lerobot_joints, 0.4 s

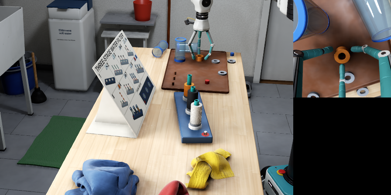R joints 91 95 -90 104 -91 86 -9, 394 -503 845, 0 0 -100, -95 -31 0, 52, tips 0 -33 200, 28 16 200, -28 17 200. Torso joints 280. Base. Camera 1021 1438 1642, -16 -88 -46, -98 18 0
{"j1.pos": 91.3, "j2.pos": 94.8, "j3.pos": -90.3, "j4.pos": 104.1, "j5.pos": -91.1, "j6.pos": 85.8, "j7.pos": -9.0, "grip.pos": 30, "thumb_x.pos": 0.0, "thumb_y.pos": -32.5, "thumb_z.pos": 199.7, "index_x.pos": 28.2, "index_y.pos": 16.2, "index_z.pos": 199.7, "middle_x.pos": -28.2, "middle_y.pos": 16.6, "middle_z.pos": 199.7, "t1.pos": 279.9, "forward.pos": 0.0, "left.pos": 0.0, "turn_left.pos": 0.0}

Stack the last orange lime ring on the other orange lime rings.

{"j1.pos": 91.1, "j2.pos": 94.8, "j3.pos": -90.4, "j4.pos": 104.1, "j5.pos": -91.2, "j6.pos": 85.4, "j7.pos": -9.0, "grip.pos": 26, "thumb_x.pos": 0.0, "thumb_y.pos": -28.5, "thumb_z.pos": 199.7, "index_x.pos": 24.2, "index_y.pos": 14.2, "index_z.pos": 199.7, "middle_x.pos": -24.2, "middle_y.pos": 14.2, "middle_z.pos": 199.7, "t1.pos": 279.9, "forward.pos": -0.1, "left.pos": -0.1, "turn_left.pos": 0.0}
